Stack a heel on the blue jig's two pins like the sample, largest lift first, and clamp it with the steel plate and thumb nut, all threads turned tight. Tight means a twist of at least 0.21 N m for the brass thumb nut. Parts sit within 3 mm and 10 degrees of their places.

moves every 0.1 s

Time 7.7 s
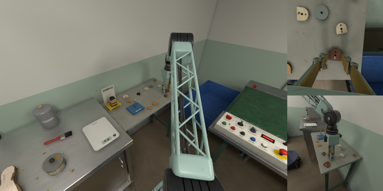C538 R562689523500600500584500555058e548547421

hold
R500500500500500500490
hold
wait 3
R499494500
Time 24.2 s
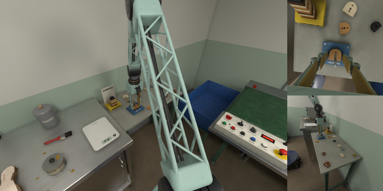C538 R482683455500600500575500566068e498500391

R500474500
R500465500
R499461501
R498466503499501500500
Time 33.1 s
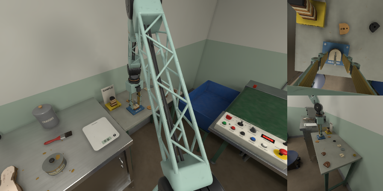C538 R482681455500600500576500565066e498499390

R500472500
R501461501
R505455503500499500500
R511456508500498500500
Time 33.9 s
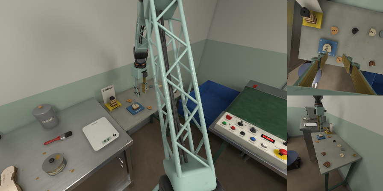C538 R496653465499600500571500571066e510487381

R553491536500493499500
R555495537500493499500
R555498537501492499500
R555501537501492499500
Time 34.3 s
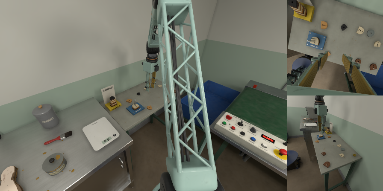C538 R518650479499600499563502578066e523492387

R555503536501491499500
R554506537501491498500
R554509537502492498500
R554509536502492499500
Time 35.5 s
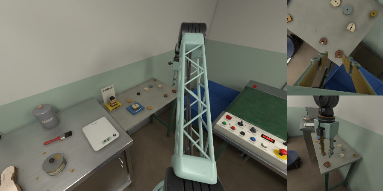C538 R579666519499600498535502594066e559538415

R519535513
R510531508502498498500
R503523503
R500514502
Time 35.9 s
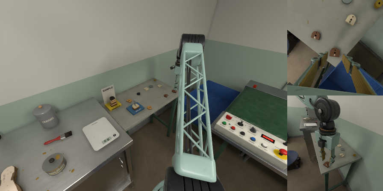C538 R586680523499600498530502595066e562549419

R500506500
hold
R499501499501500500500
hold
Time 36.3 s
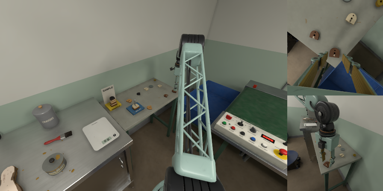C538 R586682524500600500530500595066e562548419

hold
R500504500
R499509499
R498516499
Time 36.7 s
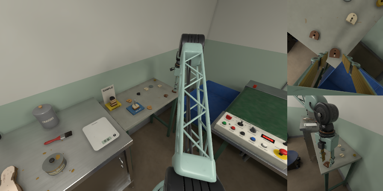C538 R586683523500600500530500595066e562549419

R498518498
R499515499
R500509500
hold
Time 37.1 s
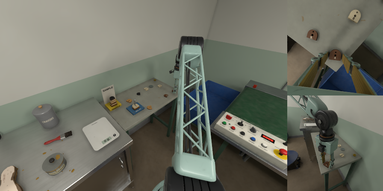C538 R585689523500600500530500595066e562552420

R500501500
R500500500500499500478
hold
R500500500500500500500
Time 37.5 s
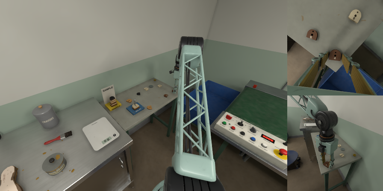C538 R585690523500600500530500596057e562552420

hold
hold
hold
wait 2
R500494500
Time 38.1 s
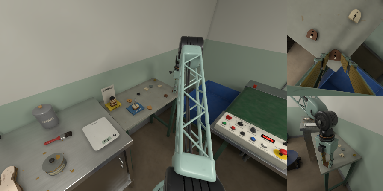C538 R585689523500600500530500595052e562552420

R499486499
R497471498500501500500
R493459495500503500500
R484450489499505500500
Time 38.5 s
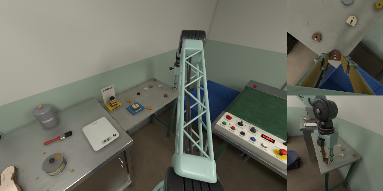C538 R583677522500600501533499595052e561544417

R474447483499506500500
R464452476499506500500
R458458471498506500500
R453465468497507501500
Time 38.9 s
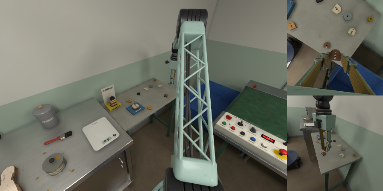C538 R569658512501600502541498591052e552522408

R451470467497508501500
R449475466498508501500
R448479465498508501500
R447483464498508501500
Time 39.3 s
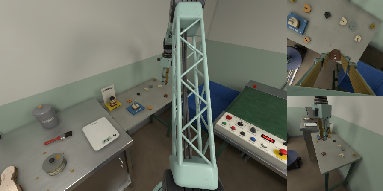C538 R548648498501600502551497586052e540504397

R446486464497509501500
R445488463498509501500
R446491463498508501500
R445495463498508501500
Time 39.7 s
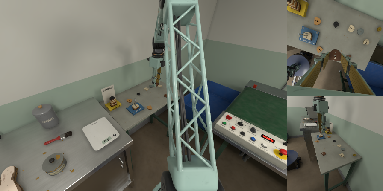C538 R525644484501600502561498579052e527492387

R445497463497508502500
R444500463498508502500
R445503462498507502500
R445506463498507501500
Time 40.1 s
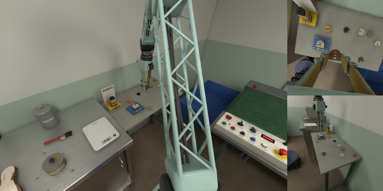C538 R503644469501600501570498572052e516484379

R447510464498506501500
R452515468498505501500
R459520472499504501500
R472524482499503502500
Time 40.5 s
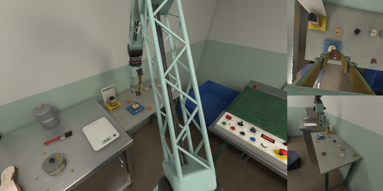C538 R484650457502600501575498566052e504482374

R483525489499503502500
R493521496
R498514499
R501507500
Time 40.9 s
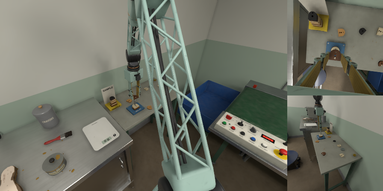C538 R482657455500600500576500565052e501485377

hold
hold
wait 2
R499502500500499500500
R499504500
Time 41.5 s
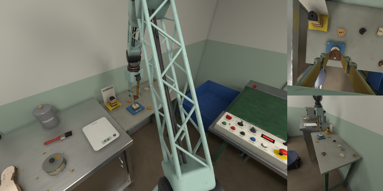C538 R482658455500600500576500565052e501486378

R499505500
R500505500
R500504500
R500504500
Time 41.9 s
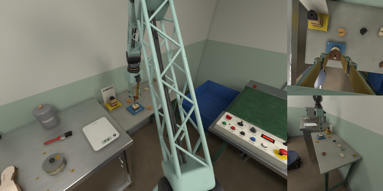C538 R481660455500600500576500565052e501487379

R500504500
R500505500
hold
hold
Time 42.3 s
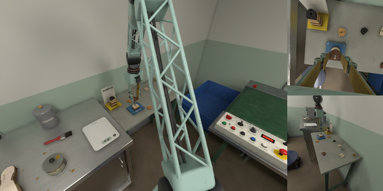C538 R481662455500600500576500565052e500488380

hold
hold
R500506500
R500514500
R500525500
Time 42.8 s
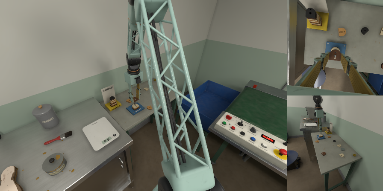C538 R481664455500600500576500565052e500489381

R500531500
R500532500
R500528500
R500520500
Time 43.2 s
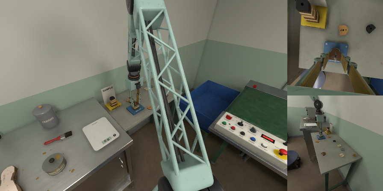C538 R481676455500600500576500565052e499496388

R500512500
R500506500
R500502500500500500512
hold
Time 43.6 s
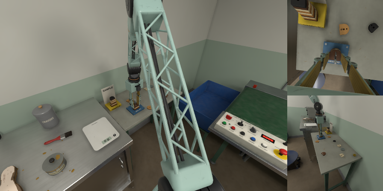C538 R481680455500600500576500565054e498498389

hold
hold
hold
hold
R500494500
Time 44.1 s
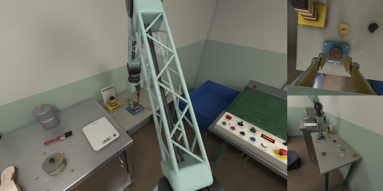C538 R481680455500600500576500565064e498498390

R500487500
R500475500
R500468501
R498467504500505500500
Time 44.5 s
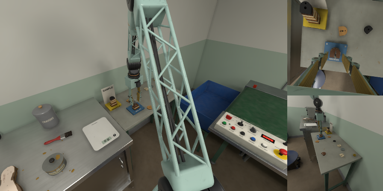C538 R481669455500600501576500565064e499493385

R494472510500512500500
R487484521499523500500
R481493530499532500500
R479502534499537500500
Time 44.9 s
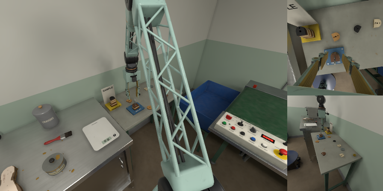C538 R476663464500600500594500535064e498493384

R480507533500539500500
R481512531501540500500
R481518529501540500500
R482524527501539500500
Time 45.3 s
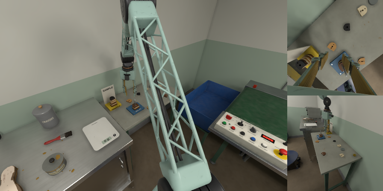C538 R468668477501600499598499479064e493503392

R485528525502536500500
R490530518502530501500
R494528510502522501500
R498522504502512501500
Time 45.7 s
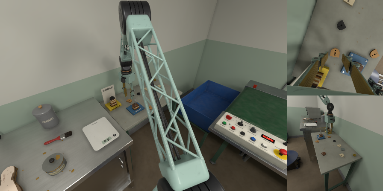C538 R464679483501600499582499443064e489515400

R499514501
R501506499
hold
hold
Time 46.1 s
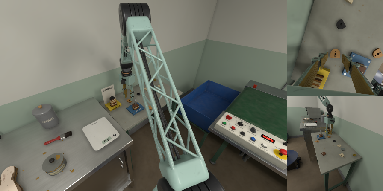C538 R464682483500600500582500442064e489516401

hold
R500505499
R500510499
R500516498
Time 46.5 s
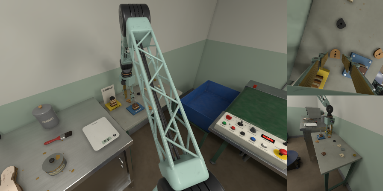C538 R465684483500600500582500442064e489517402

R500517499500499500500
R500514499
R500509500
R500504499
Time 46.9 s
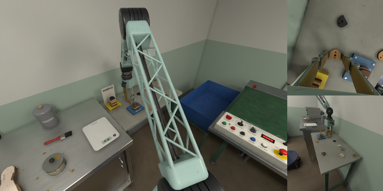C538 R464689483500600500582500443064e488520404

R500502500
hold
R500500500500500500478
hold
hold
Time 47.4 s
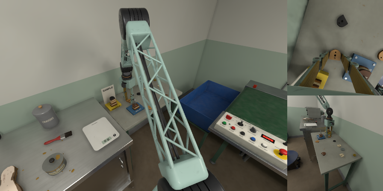C538 R464690483500600500582500443052e488521404

hold
hold
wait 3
R500494500
R500486500500498500500
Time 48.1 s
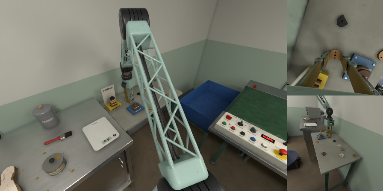C538 R464689483500600500582500443050e488520403

R501471499500491500500
R503459497500481500500
R506449492500471500500
R508447487499464500500
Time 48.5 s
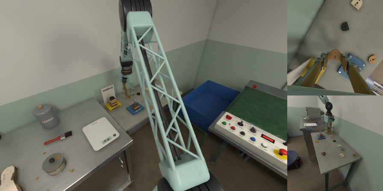C538 R466674481500600501594501465050e491510397

R512451481499461499500
R515456476498460499500
R520464469498460499500
R523470464498460499500
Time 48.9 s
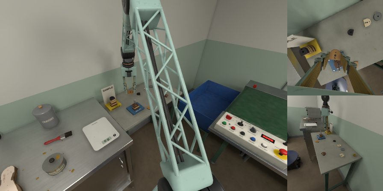C538 R471656472500600501598500521050e496494385

R525482461498464499500
R524493462498470499500
R518509471498479499500
R511517482498486499500
